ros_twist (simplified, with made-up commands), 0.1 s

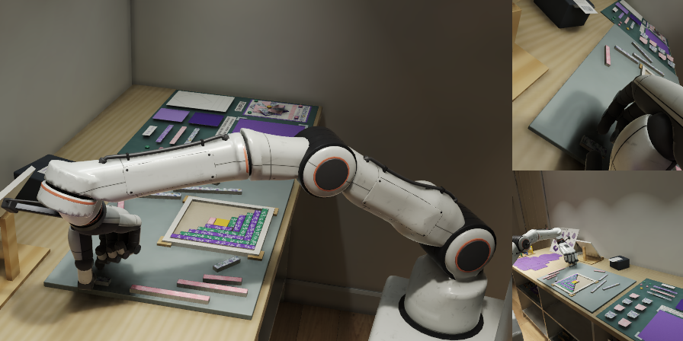R 688 281 26, 0 0 -100, 16 -99 0, 14, tips 24 42 155, 25 92 157, 9 62 106, -14 57 94, -30 55 84. Base. Camera 101 1226 782, 26 -86 -43, -95 -32 6

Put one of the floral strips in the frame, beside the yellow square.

twist: {linear: {x: 0.000, y: 0.003, z: 0.000}, angular: {x: -0.02, y: 0.00, z: -0.02}}
gripper: {position: 0.014}
thumb: {thumb_x: 0.000, thumb_y: 0.000, thumb_z: 0.000}
index: {index_x: 0.000, index_y: 0.000, index_z: 0.000}
middle: {middle_x: 0.000, middle_y: 0.000, middle_z: 0.000}
ring: {ring_x: 0.000, ring_y: 0.000, ring_z: 0.000}
little: {little_x: 0.000, little_y: 0.000, little_z: 0.000}
cmd_vel: {linear: {x: 0.000, y: 0.000}, angular: {z: 0.00}}
